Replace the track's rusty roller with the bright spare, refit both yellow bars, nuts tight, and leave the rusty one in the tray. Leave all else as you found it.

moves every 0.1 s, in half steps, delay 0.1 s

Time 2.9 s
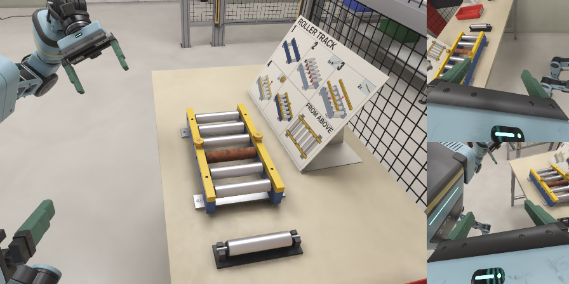C540 R438578304486542589598494518110e419617220 L440589409549556433413540470110e366619462

hold
Le510508497
Le523520493
Le532526490
Le537528486
Le539526485
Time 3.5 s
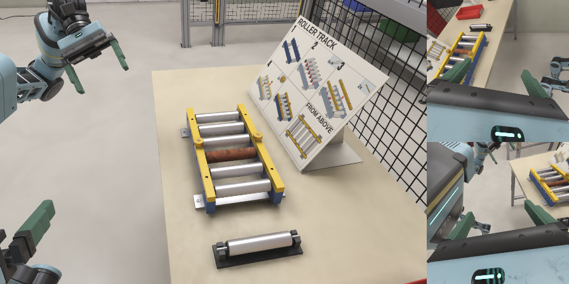C540 R438578304486543589598494518110e419617220 L440589409549556433413540470110e370622461

L501500497e539526485
Le541524483
Le542524480
Le544522480
L500502500500502500500e546522479
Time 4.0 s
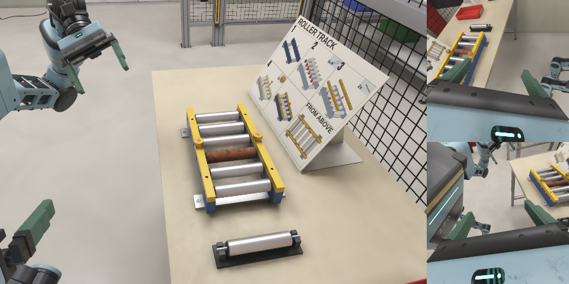C540 R438578304486542589598494518110e419617220 L440589409549556433414540470110e380629456

Le547522476
L502500499e538514481
hold
hold
hold
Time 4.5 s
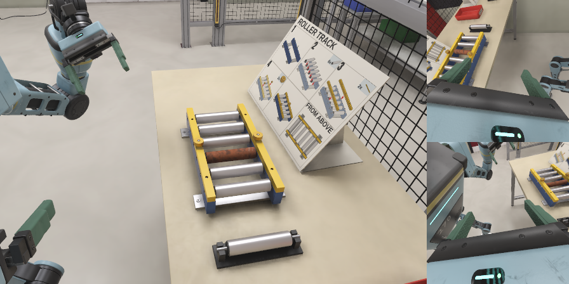C540 R438578304486542589598494518110e419617220 L440589409549556433413540470110e390633452

B501501501
B507506506
B516513514
B526520523
B534527530
B539532534
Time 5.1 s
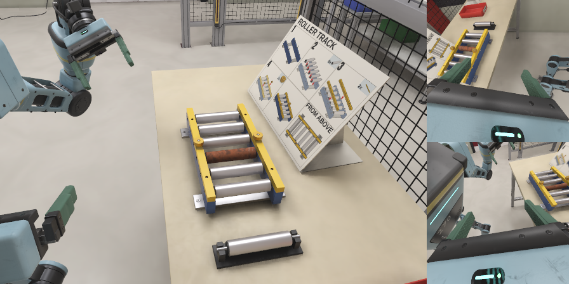C540 R445578311483542589597494522110e429617226 L443589417552556435415540467110e392633457

B542534537
B542534538
B541534537
B537531533
B531525528
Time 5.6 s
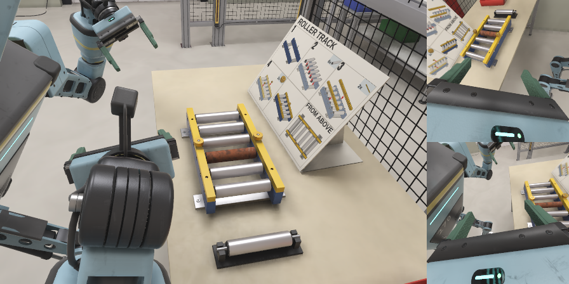C540 R471578341471542586594494535110e466617255 L454589445560556442420540456110e398633478

B524519521
B515512514
L497498497
hold
hold
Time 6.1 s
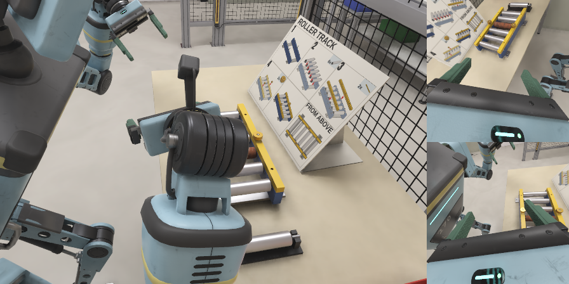C540 R482578358465543583591494541110e483617271 L458590460563556446423540450110e399633489

hold
hold
hold
hold
hold
R502500499500502500500 L504504501
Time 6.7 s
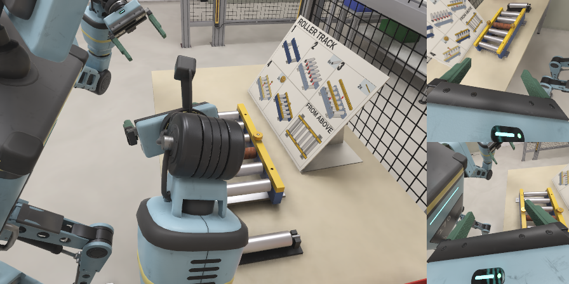C540 R481578357465542584591494541110e483617270 L457589459563556447423540450110e399633489

R507504496498508501500 L525518498e479496500
R516508491495516504494 L549532495503500501496e462490506
R524510484492524507500 L565540486506502504500e477480514
R531514479490532507490 L573542472509504508494
R535516478489536506500 L579536458514506512500
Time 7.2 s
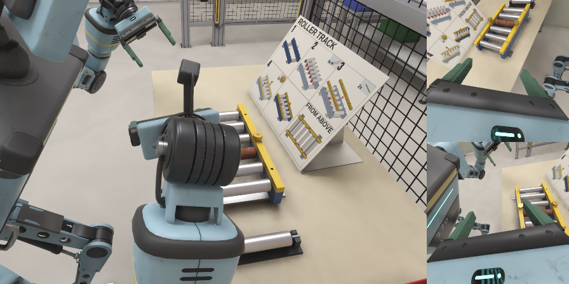C540 R484579355473545585595498531104e481617267 L466595458562558447422540452106e394631490

R533514479489534506495 L576528448517506513492
R524510484491524505500 L554518459514504510500
R516506491495514504500 L532510475508502506500
R509504495499510503500 L521504481506502504500
R508504493498510501500 L519502481506502504500
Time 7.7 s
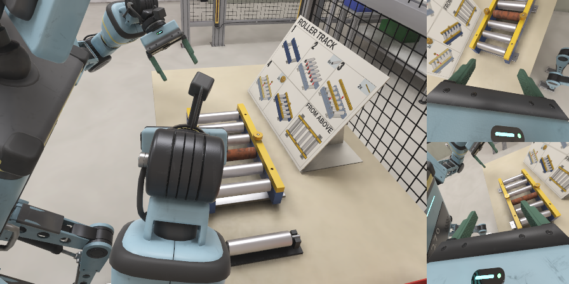C540 R491582350492551586600504506095e479615259 L483602448553570452416536460092e400614499

R508504493496510501500 L519502479505502503500e504438518
R508504493497508503500 L519504481505502503500
R508504493499508503500 L519504481506504504500e511438513
R510504493496510501496 L521504481506504504492
R510504493496512501500 L522504478506502506500
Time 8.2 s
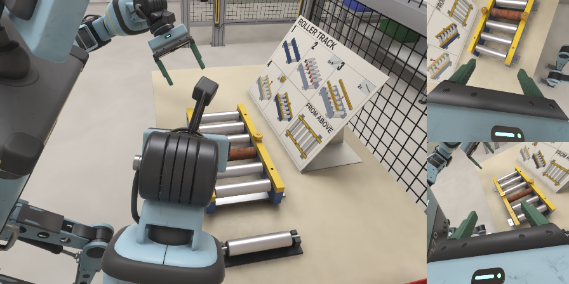C540 R494584349499553585600506498095e478614256 L488603443549575455414535464092e402598504

R512506492497512503500 L523506474508502506500
R514506491497514503500 L524506471509504508500
R513506489495514504500 L524504471509504508500
R513506489494514502496 L524504469511504507492
R520510485493520504500 L530508457514506510500
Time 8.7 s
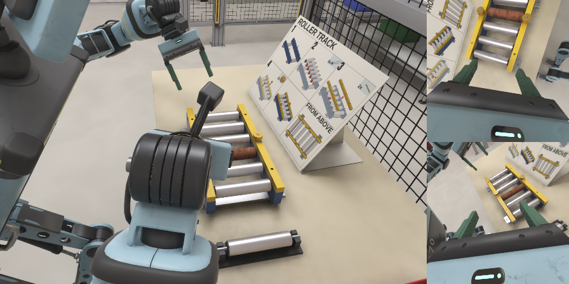C540 R497585347508556582599508485091e477612254 L494605437543580459411531468084e420603500

R529514478491530505496 L537512438519508515493
R534516474490536507500 L537514425524510517500e618486437
R533516473488536508496 L530512423525510519492e604460439
R531516473488536508500 L519510427525508519500e589448442
R531514473490536507496 L512512427524508517493e576444442
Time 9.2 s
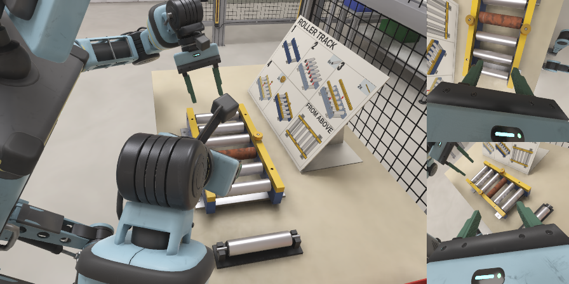C540 R504589341525564573591511459079e476609250 L503608421528592471405522479061e449601486

R533516471489536506500 L506514427523510518500e567442441
R533516471487536506496 L500514429523510518494e560442439
R531516473488536508500 L490516436523508518500e550444440
R531514473488536508495 L482516443520508517497e539444445
R531516471488536508500 L472518452517506513500e526454458
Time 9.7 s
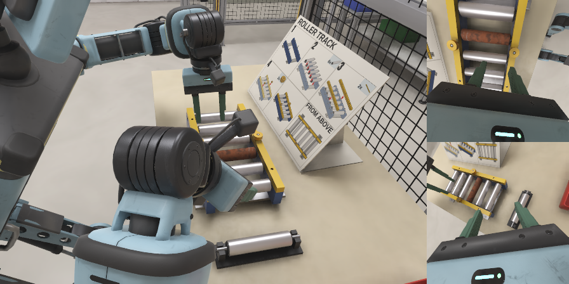C540 R513593334542573554571511431071e476604249 L504612402509599491401508491048e466586469

R530516469488536508496 L464518465514504510500e517462467
R531514471489538506500 L472512479508504506500e508480485
R529516472489536506496e508470499 L487506494501502504500e500494494
R527516472488536508500e507456496
R526510471487534506500e504454494
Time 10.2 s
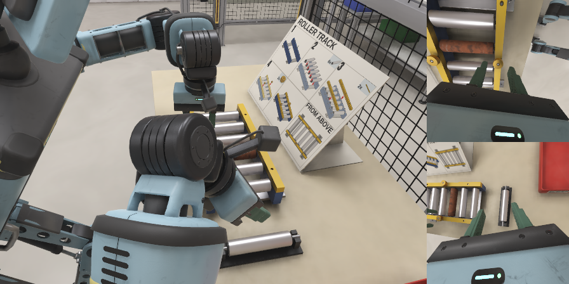C540 R521597326551581530543506410058e479599250 L498616393500600501400500495045e471578462

R522512476491528505500e504464501
R517510480493522504500e501468497
R511506488495514504500e501478497
R504500494498506501497
R500500500500500500497
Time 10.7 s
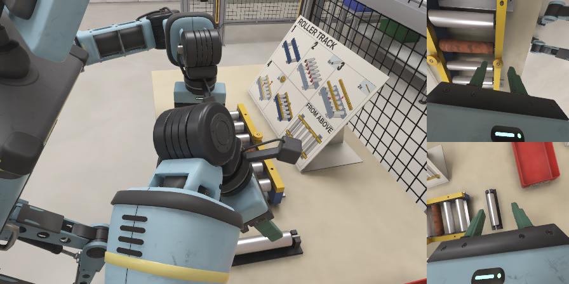C540 R527600320552585511521500402058e480590249 L498615393500600500400500495045e470578462

hold
hold
R500500500
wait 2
L500512500e498490501
L498524501e496488506
L499530503e496500508
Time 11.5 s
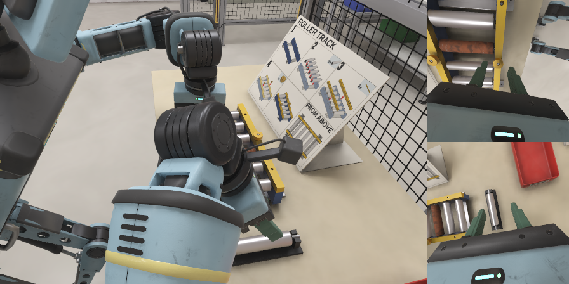C540 R527600320552585511521500402055e479589249 L498616393500600500400500495045e470577463

L501532502e499510503
L500524500
L500518500
hold
L500502500
